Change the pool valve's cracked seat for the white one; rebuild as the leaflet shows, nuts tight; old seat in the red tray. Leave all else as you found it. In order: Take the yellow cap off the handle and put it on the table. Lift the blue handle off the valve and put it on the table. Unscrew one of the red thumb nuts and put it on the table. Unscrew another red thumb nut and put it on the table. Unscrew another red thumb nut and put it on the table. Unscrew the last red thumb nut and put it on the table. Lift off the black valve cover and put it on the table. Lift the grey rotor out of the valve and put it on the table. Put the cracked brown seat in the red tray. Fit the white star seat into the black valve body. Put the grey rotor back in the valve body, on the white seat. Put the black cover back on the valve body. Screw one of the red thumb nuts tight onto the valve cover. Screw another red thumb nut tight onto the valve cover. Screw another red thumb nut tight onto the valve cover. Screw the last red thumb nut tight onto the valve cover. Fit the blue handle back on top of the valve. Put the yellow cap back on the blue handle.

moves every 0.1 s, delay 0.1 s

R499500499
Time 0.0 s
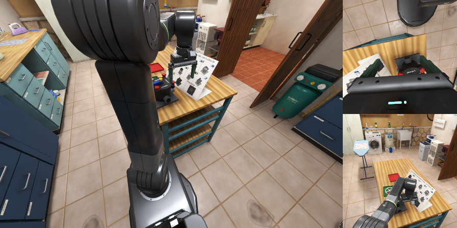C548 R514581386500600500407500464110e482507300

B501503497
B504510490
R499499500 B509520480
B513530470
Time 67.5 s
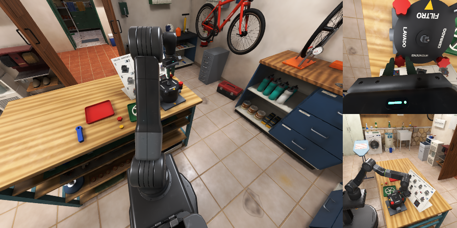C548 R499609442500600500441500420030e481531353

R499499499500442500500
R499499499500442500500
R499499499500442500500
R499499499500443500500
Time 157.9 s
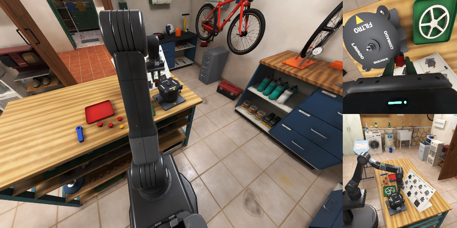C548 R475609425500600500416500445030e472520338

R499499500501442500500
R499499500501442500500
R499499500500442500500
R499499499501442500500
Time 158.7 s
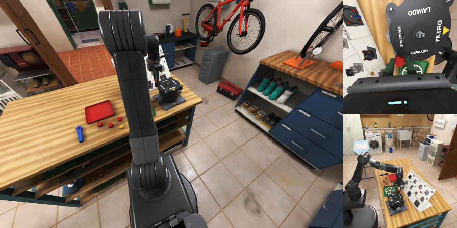C548 R475608426500600500576500435030e471520338

R499499499500447501512
R499499499500466500500
hold
hold
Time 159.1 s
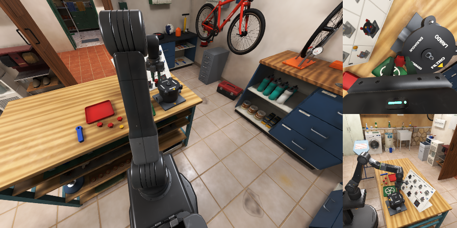C548 R475608426500600500598500482042e471520338

hold
hold
hold
R500499499500524500500
R500499499500548500500
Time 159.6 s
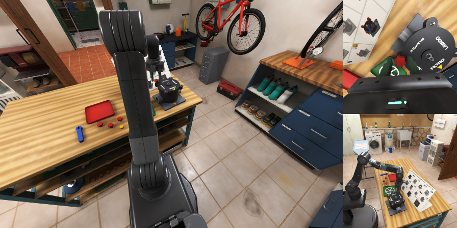C548 R475608426500600500597500477042e471520338

R500499499500557500500
R500499499501557500500
R500500499501558500500
R500500498500558500500
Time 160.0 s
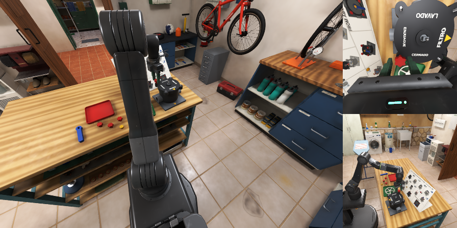C548 R475608426500600501537500407042e472520337

R500499498500558500500
R500499499500558500500
R500499499500557500500
R500500499500557500500
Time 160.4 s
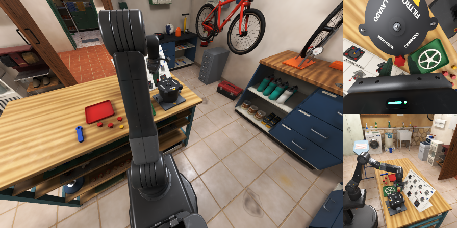C548 R475608426500600500462500407042e471520337

R500499499500558500500
R500499499500558501500
R500499499500558501500
R500500499500558500500
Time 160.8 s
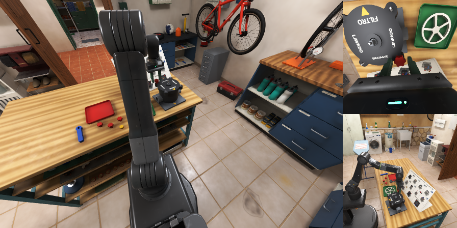C548 R475609426500600500405500469042e472520338

R500500499500557500500
R500499499500557500500
R500499498500558500500
R500499498500558500500
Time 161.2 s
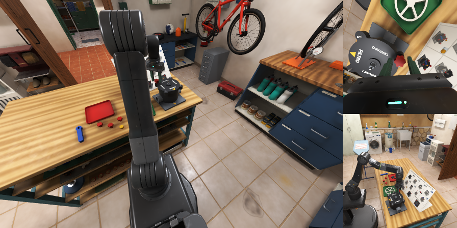C548 R475609426500600500415500553042e472520338

R500499499500558500500
R500499499500558500500
R500500499500558500500
R500500499500557500500
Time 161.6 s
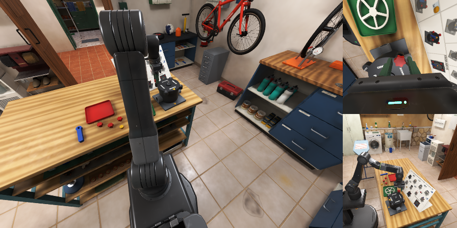C548 R475609425500600500487500599042e472520338

R500499499501557500500
R500499499501554500460
R500499499500534500460
R500500499500512500460
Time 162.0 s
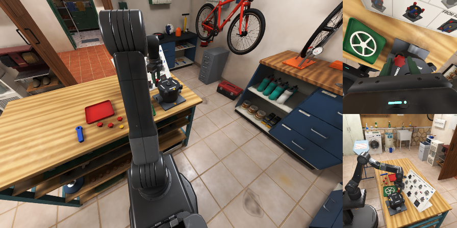C548 R475609426500600500564500577042e472520338

hold
hold
R500499499500500500490
R500499499500500500490
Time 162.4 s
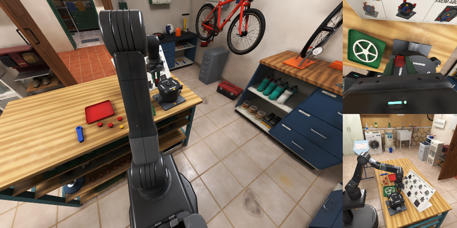C548 R475609425500600500565500576030e472520338

R500499499500500500490
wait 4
R500499499500475500500
R500498499500451500500
R500498499500443500500
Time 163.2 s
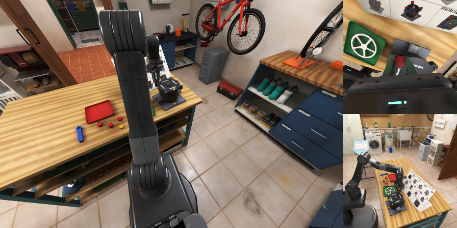C548 R475609425500600500534500594030e472520338

R500498499500443500500
R500498499500442500500
R500498499500442500500
R500498499500442500500
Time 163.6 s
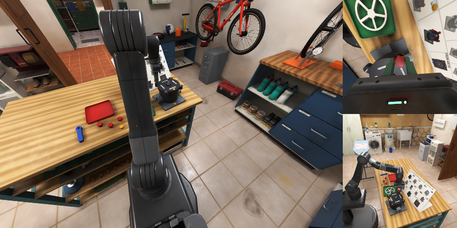C548 R475609425500600500450500587030e472520338

R500498499500442500500
R500498499500442500500
R500498499500443500500
R500498499500443500500
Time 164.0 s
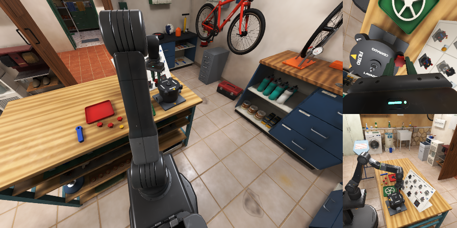C548 R475609425500600500402500518030e472520338

R500498499500442500500
R500498499500442500500
R500498499500442500500
R501498499500442500500
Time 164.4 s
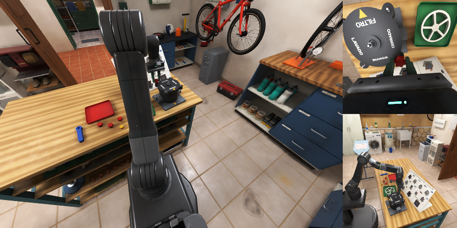C548 R475609425500600500423500436030e472520338

R501498499500442500500
R501498499500442500500
R501498499500442500500
R501498499500442500500
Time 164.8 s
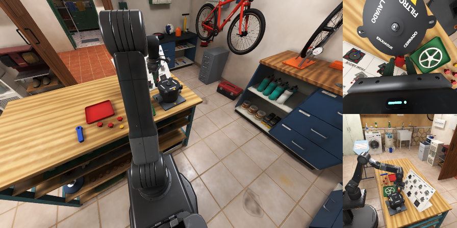C548 R475609425500600500511500401030e472520338

R501498499500442500500
R501498499500443500500
R501498499500443500500
R501498499500442500500
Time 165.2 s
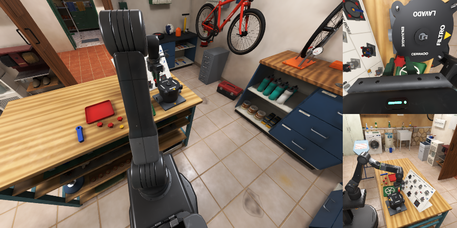C548 R475609425500600500576500435030e472520337

R501498499500446500512
R501498499500466500500
hold
hold
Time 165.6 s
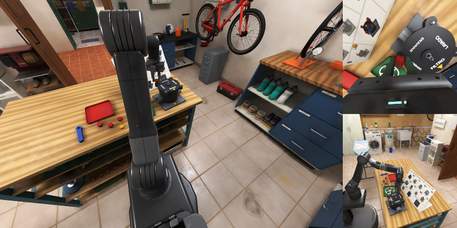C548 R475609425500600500598500482038e472520337

hold
R499500499500500500500
hold
hold
hold
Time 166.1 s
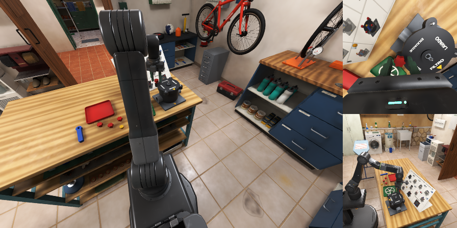C548 R475608425500600500598500482042e472520338

R500499499500524500500
R500499499500548500500
R500499499500556500500
R500499499500556500500
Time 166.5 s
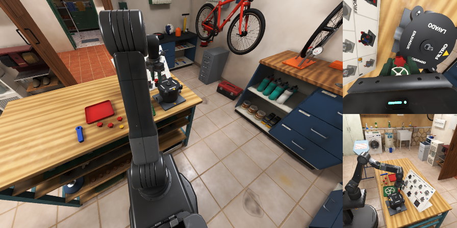C548 R475608425500600500573500432042e472520338

R500499499500557500500
R500499499500557500500
R500499499500557500500
R500499499500557500500
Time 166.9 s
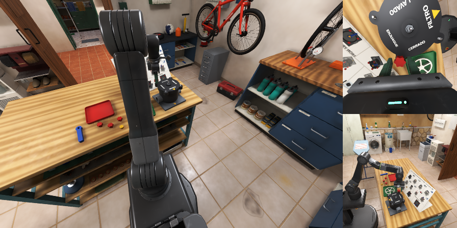C548 R475608425500600500486500401042e472520338

R500499499500556500500
R500500499500556500500
R500500498500557500500
R500499498500557500500
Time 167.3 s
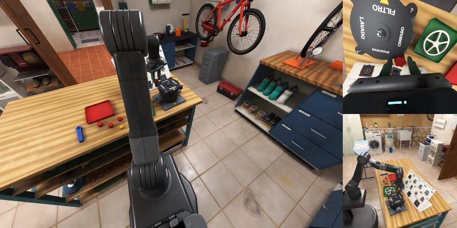C548 R475609425500600500422500437042e472520337

R500499499500557500500
R499499499500557500500
R499499499500556500500
R500499499500556500500
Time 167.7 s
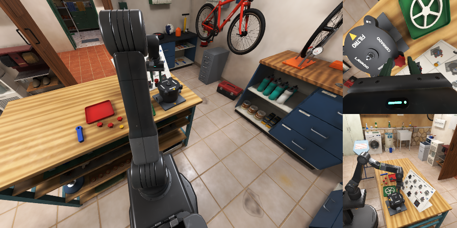C548 R475608425500600500402500518042e472520337

R500499499500557500500
R500499499500557500500
R500499499500557500500
R500500499500557500500
